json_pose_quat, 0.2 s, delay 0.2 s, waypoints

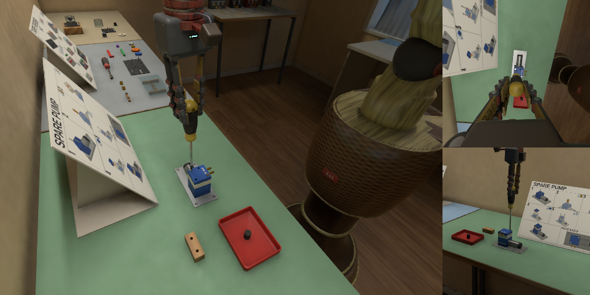R 651 -150 265, -2 2 -100, -100 -9 1, 31. Camera 835 240 533, -44 -62 -66, -85 53 6
{"arm": {"position": [0.651, -0.150, 0.265], "rotation": [0.002, -0.739, 0.674, 0.012], "gripper": 0.031}}

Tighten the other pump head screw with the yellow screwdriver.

{"arm": {"rotation": [-0.002, -0.898, 0.440, 0.013], "gripper": 0.001}}
